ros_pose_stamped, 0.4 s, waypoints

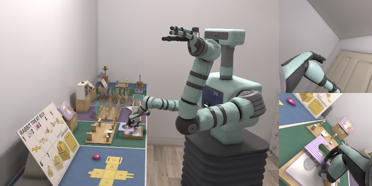R 368 -434 46, 1 0 -100, 93 -36 1, 4, tips 14 27 90, 15 49 91, 5 38 54. L 490 316 676, 98 -17 9, -13 -94 -33, 81, tips 13 10 103, 18 -89 104, 3 -89 105. Base. Camera 838 1103 709, -30 -92 -26, -95 30 4
right_pose: {position: {x: 0.3680, y: -0.4342, z: 0.0458}, orientation: {x: 0.826, y: 0.564, z: 0.002, w: 0.002}}
right_gripper: {position: 0.0038}
right_thumb: {thumb_x: 0.0145, thumb_y: 0.0269, thumb_z: 0.0903}
right_index: {index_x: 0.0154, index_y: 0.0488, index_z: 0.0914}
right_middle: {middle_x: 0.0053, middle_y: 0.0376, middle_z: 0.0541}
left_pose: {position: {x: 0.4895, y: 0.3156, z: 0.6765}, orientation: {x: -0.651, y: 0.169, z: -0.737, w: 0.059}}
left_gripper: {position: 0.0806}
left_thumb: {thumb_x: 0.0127, thumb_y: 0.0103, thumb_z: 0.1033}
left_index: {index_x: 0.0178, index_y: -0.0890, index_z: 0.1043}
left_middle: {middle_x: 0.0034, middle_y: -0.0895, middle_z: 0.1053}
base: {forward: 0.0000, left: 0.0000, turn_left: 0.000}

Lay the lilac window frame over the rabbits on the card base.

right_pose: {position: {x: 0.3229, y: -0.4313, z: 0.0241}, orientation: {x: 0.826, y: 0.563, z: 0.001, w: -0.002}}
right_gripper: {position: 0.0003}
right_thumb: {thumb_x: 0.0150, thumb_y: 0.0295, thumb_z: 0.0890}
right_index: {index_x: 0.0160, index_y: 0.0452, index_z: 0.0897}
right_middle: {middle_x: 0.0053, middle_y: 0.0377, middle_z: 0.0540}
left_pose: {position: {x: 0.4893, y: 0.3158, z: 0.6765}, orientation: {x: -0.652, y: 0.169, z: -0.737, w: 0.058}}
